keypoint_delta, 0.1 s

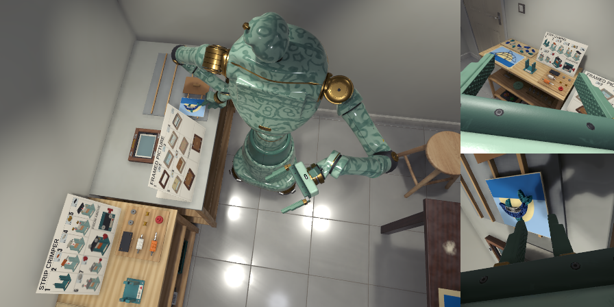R -246 1599 859, -64 77 8, 76 64 -11, 30. L 76 1050 234, -90 19 -40, -38 14 92, 110. Base. Camera 1659, -7 94 34, 100 7 0

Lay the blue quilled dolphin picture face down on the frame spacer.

R499510499496494502493496502 L500500500 B500500500
